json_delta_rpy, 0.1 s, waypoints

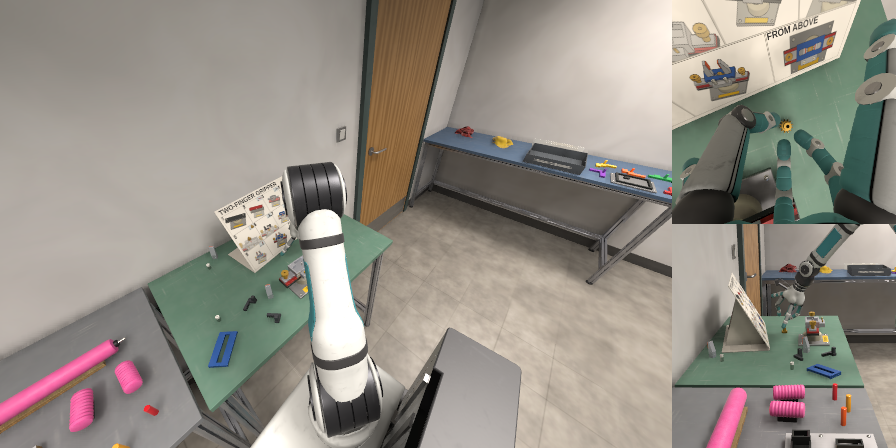R 570 -400 92, 42 -33 -85, -89 -31 -32, 26, tips 0 -21 146, 113 -37 129, 13 17 146, -12 17 146, -113 -37 129. Base. Camera -6 116 771, 47 -62 -63, -80 -60 0

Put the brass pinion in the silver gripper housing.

{"arm": {"position": {"x": -0.4, "y": -0.4, "z": -8.6}, "rotation": {"roll": 0.1, "pitch": 0.1, "yaw": 0.0}, "grip": 0.17, "thumb": {"thumb_x": 0.0, "thumb_y": -0.2, "thumb_z": 0.1}, "index": {"index_x": -0.7, "index_y": 0.1, "index_z": 0.2}, "middle": {"middle_x": 0.3, "middle_y": 0.2, "middle_z": 0.2}, "ring": {"ring_x": 0.0, "ring_y": 0.3, "ring_z": 0.2}, "little": {"little_x": -0.5, "little_y": -0.6, "little_z": -0.4}}, "base": {"forward": -0.4, "left": 0.1, "turn_left": 0.0}}
